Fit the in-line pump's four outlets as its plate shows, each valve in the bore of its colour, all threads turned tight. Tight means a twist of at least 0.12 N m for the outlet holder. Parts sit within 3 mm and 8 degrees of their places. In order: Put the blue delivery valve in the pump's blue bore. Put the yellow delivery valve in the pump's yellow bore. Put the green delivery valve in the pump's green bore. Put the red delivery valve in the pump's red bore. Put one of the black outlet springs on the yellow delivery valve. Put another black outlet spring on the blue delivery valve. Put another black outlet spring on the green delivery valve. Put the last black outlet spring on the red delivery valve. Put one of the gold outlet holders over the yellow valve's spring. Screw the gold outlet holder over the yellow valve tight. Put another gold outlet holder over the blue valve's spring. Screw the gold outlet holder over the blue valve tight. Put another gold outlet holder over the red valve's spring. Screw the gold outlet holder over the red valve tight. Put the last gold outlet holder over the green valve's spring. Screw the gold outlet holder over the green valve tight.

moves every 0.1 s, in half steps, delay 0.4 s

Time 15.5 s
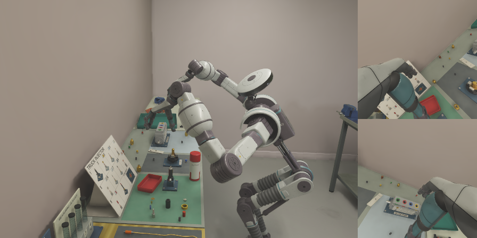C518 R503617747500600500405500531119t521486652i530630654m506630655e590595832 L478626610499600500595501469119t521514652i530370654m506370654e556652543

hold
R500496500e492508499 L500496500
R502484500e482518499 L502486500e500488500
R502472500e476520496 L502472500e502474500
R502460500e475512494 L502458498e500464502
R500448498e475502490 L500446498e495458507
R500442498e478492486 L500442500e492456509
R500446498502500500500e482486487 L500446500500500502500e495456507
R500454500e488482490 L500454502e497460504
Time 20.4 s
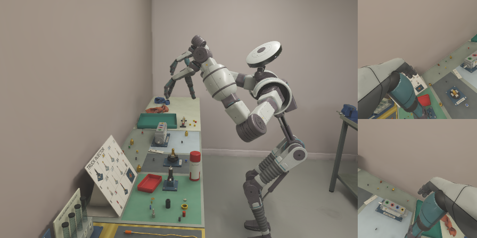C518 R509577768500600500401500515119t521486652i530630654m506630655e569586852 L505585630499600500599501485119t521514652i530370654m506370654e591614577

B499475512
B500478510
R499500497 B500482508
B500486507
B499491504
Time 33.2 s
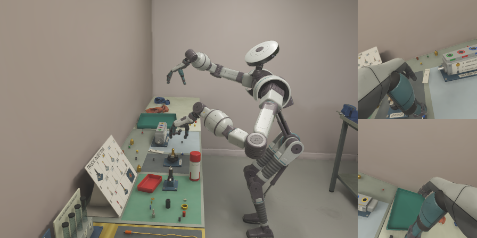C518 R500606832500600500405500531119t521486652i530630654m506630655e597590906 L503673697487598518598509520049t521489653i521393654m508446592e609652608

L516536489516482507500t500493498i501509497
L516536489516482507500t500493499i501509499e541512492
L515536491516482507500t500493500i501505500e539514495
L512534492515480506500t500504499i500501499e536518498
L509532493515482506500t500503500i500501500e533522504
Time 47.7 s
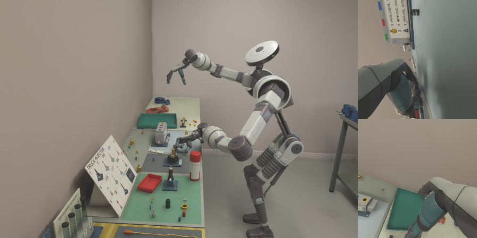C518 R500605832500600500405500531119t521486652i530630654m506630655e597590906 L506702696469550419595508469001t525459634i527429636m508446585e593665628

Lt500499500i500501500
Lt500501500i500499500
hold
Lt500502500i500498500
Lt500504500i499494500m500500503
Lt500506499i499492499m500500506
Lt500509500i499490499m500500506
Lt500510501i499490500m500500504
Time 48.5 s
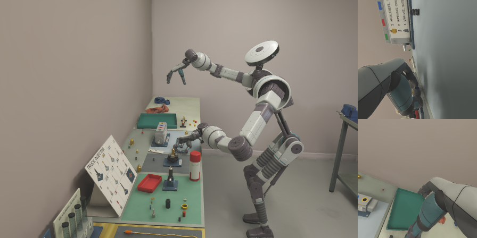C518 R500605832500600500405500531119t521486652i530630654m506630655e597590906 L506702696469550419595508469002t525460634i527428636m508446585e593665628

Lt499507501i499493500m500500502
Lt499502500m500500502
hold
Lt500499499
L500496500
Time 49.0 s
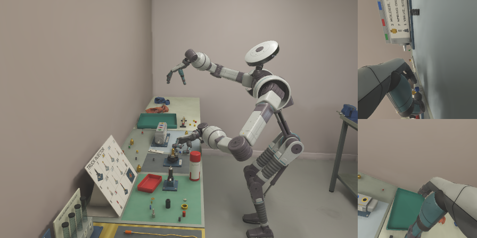C518 R500605832500600500405500531119t521486652i530630654m506630655e597590906 L506702696469550419595508469018t525469634i526416635m508446591e593665628

L500492500
L500490500
L500488500
L500488500
L500486500
L500486500
L500482500
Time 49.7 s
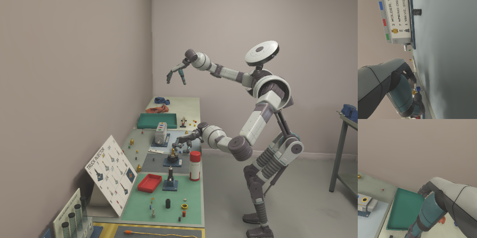C518 R500605832500600500405500531119t521486652i530630654m506630655e597590906 L506701696469550419595508469021t524471633i525413635m508446593e593665628

L500482500
L500480500501500498500
L498478499511498496500
L499474497525496493500
L499474497533494490500e508484482
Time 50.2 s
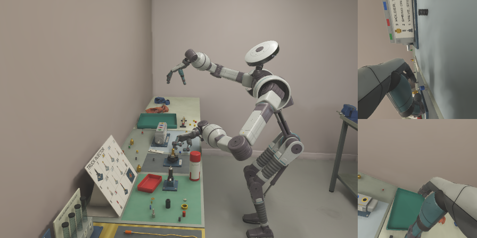C518 R500605832500600500405500531119t521486652i530630654m506630655e597590906 L506697696469550419595508469021t524471633i525413635m508446593e593664628

L499474497535494489500e509482480
L499474497537492490500e509484480
L501476498537492490500
L499478497537494490500
L499478497537494490500
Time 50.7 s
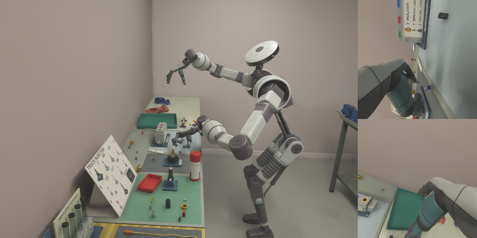C518 R500606832500600500405500531119t521486652i530630654m506630655e597590906 L506692696473562426596508472021t524471633i525413635m508446593e593661625

L502482496537492490500
L502484496537492490500
L500486496537494490500
L500486496537494490500
L500488496537494490500e524486475
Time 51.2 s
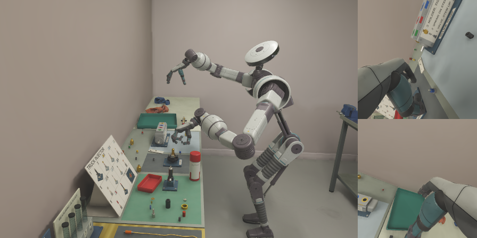C518 R500605832500600500405500531119t521486652i530630654m506630655e597590906 L506687697483584449598507480021t524471633i525413635m508446593e597658620

L500488496537494490500e526486476
L500492496537494490500e527488477
L498494495534494491500
L500496496522496494500
hold
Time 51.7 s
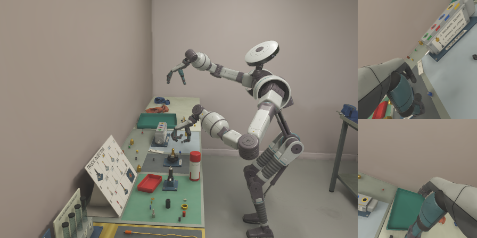C518 R500606832500600500405500531119t521486652i530630654m506630655e597590906 L507684697494597478599504488021t524471633i525413635m508446593e602656615

L500500500
hold
hold
Lt500501501i499498502
Lt501507510i498490512
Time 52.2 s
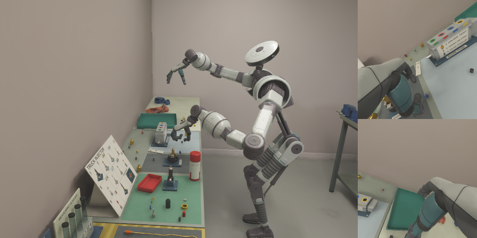C518 R500605832500600500405500531119t521486652i530630654m506630655e597590906 L507682698500600500600500492021t524471633i525413635m508446593e607654611

Lt501521519i497475518
Lt501533517i497468514
Lt500532508i500475505
Lt497519500i501488499
Lt496508498i500494498
Lt497504499
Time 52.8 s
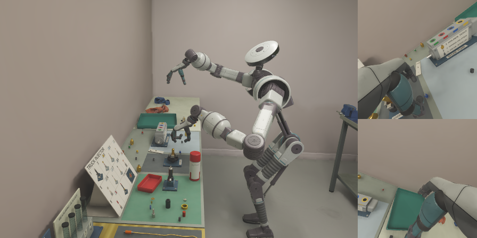C518 R500605832500600500405500531119t521486652i530630654m506630655e597590906 L507682697500600500600500492038t525480645i522399649m508446593e608654611

hold
hold
Li500496499
hold
hold
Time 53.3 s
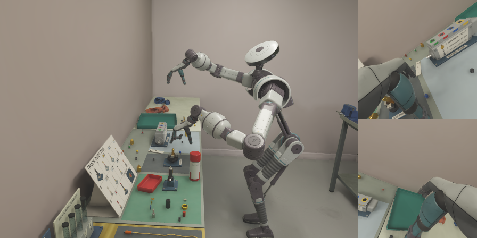C518 R500605832500600500405500531119t521486652i530630654m506630655e597590906 L507682697500600500600500492081t522512652i522375654m508446593e608654611

L500498500t500494501i500501500
L500494500t500491501i500504501
L500492500t500489501i500507502
L500490500t500490500i500509501
L500490500t500490500i500511501
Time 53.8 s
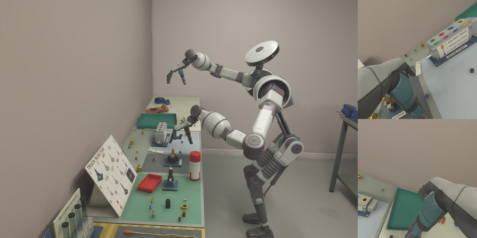C518 R500605832500600500405500531119t521486652i530630654m506630655e597590906 L507682697500600500600500492085t521514652i521371653m508446593e608654611

L500490500t500490500i500510500
L498494499t500489500i500510500
Lt500489500i500510500
L499506497501498503500t500489500i500510500
L499512497t500490500i500510500
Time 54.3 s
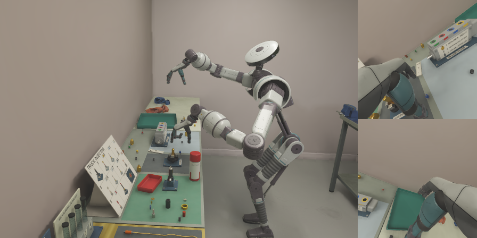C518 R500605832500600500405500531119t521486652i530630654m506630655e597590906 L507680697500600500600500492063t522498653i522383655m508446593e607654611

L499514497t500491500i500511500
L498514499t500491500i500511500
L500516500t500491500i501511500
L500516500t500492500i501506500
L500514500t500498500i501506500
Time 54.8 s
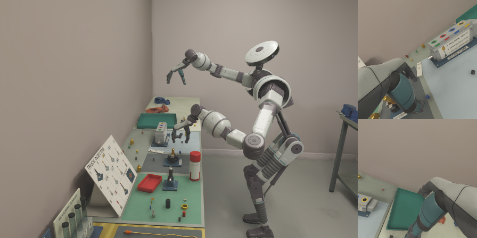C518 R500606832500600500405500531119t521486652i530630654m506630655e597590906 L507681697499600500600501493038t522481653i522399655m508446593e608654610

L500514500t500498500
L500512500i500505499m500500499
L498512499t500499500i500501500m500499500
L498512499499500502500t500499500
L501512498
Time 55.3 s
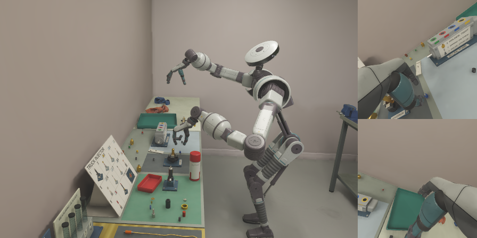C518 R500605832500600500405500531119t521486652i530630654m506630655e597590906 L507684697499600500600501493020t521469653i523413655m508446593e609655610

L502510501
L502508501
L500506500
L500506500
L500506500
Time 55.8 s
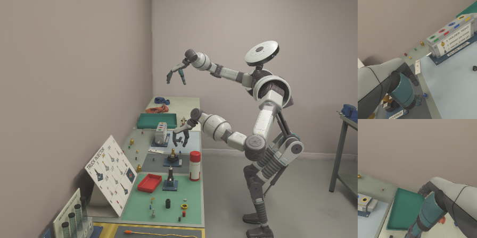C518 R500606832500600500405500531119t521486652i530630654m506630655e597590906 L506687697498600500600502493018t522469653i523416655m508445593e610656610

L500506500501500503500
hold
hold
hold
L502512501
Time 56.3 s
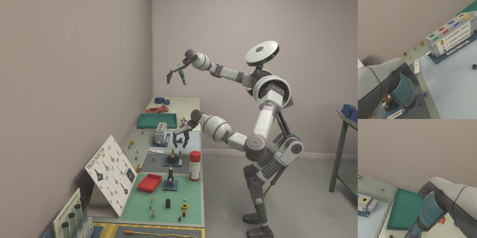C518 R500605832500600500405500531119t521486652i530630654m506630655e597590906 L506689697498600500600502493018t522468653i523416655m508445593e610657611

L502522501
L502530501
L499530502
L500528500
L500524500
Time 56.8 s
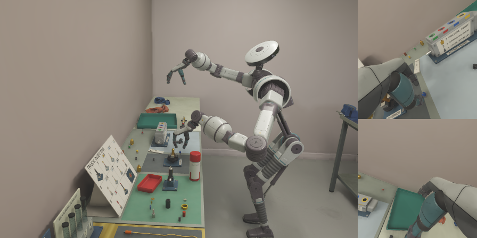C518 R500605832500600500405500531119t521486652i530630654m506630655e597590906 L507691697497600500600503493018t522468653i523416655m508445593e611657610

L500518500
L500514500
L500506500
hold
hold
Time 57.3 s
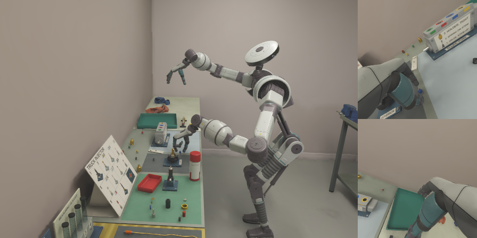C518 R500605832500600500405500531119t521486652i530630654m506630655e597590906 L507698697497600500600503493018t522468653i523416655m508445593e613659611

L500500500
hold
Lt500496500i500504500
Lt500495500i500505500
Lt500495500i501506500
Lt500495500i501506500
Lt500496500i501506500
Lt499496500i500506500
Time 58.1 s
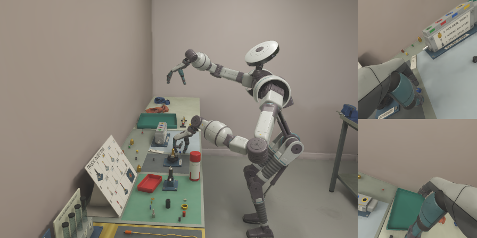C518 R500605832500600500405500531119t521486652i530630654m506630655e597590906 L507699697497600500600503493016t522467653i523416655m508445593e613660611

Lt499496500i500506500
Lt500495500i501506500
Lt500498500i500502500
Lt501497499i501504499m500500499
Lt501493497i501507497m500501496
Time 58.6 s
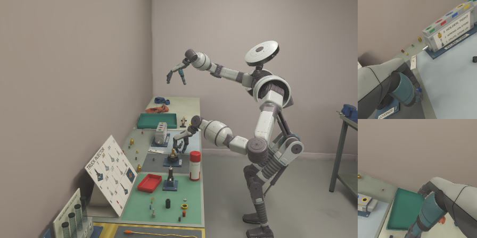C518 R500605832500600500405500531119t521486652i530630654m506630655e597590906 L507699697497600500600503493004t522460653i524426655m508445593e613660611

Lt501490497i502510496
Lm500500496
Lm500500496
Lm500500496
Lm500500496
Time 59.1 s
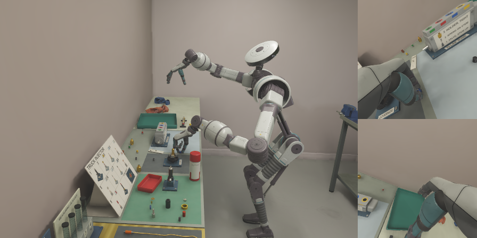C518 R500605832500600500405500531119t521486652i530630654m506630655e597590906 L507699697497600500600503493000t521458653i524430655m508445591e613660611

hold
L500496500m500500496
L498480504500506500500
L494458508500512500500m500500496e483478495
L485440524500516500500e465478505
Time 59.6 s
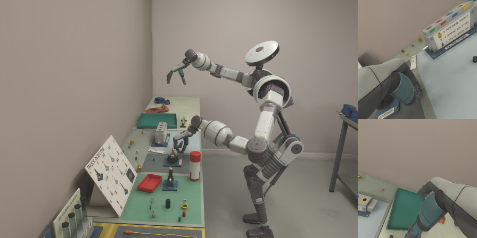C518 R500605832500600500405500531119t521486652i530630654m506630655e597590906 L507699697497600500600503493000t521457653i525430655m509446585e613660611

L476432544501518498500m500499498
L465432565501520498500
L459438578500520500500
L455446587500522500500
L454452591500522500500
